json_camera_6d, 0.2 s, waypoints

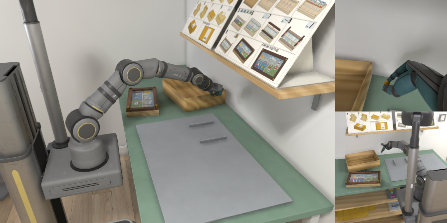R 240 -85 1316, 7 46 89, 100 -4 -6, 3, tips 13 28 104, 13 50 106, 5 37 54. Base. Camera 631, -3 -89 -45
{"arm": {"position": [0.240, -0.085, 1.316], "rotation": [-0.009, -0.888, 0.460, 0.997, -0.040, -0.059], "gripper": 0.003, "thumb": [0.013, 0.028, 0.104], "index": [0.013, 0.050, 0.106], "middle": [0.005, 0.037, 0.054]}, "base": [0.000, 0.000, 0.000]}

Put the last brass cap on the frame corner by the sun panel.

{"arm": {"position": [0.163, -0.112, 1.373], "rotation": [-0.139, -0.879, 0.456, 0.990, -0.115, 0.079], "gripper": 0.000, "thumb": [0.013, 0.035, 0.102], "index": [0.014, 0.043, 0.104], "middle": [0.005, 0.038, 0.053]}, "base": [0.000, 0.000, 0.000]}
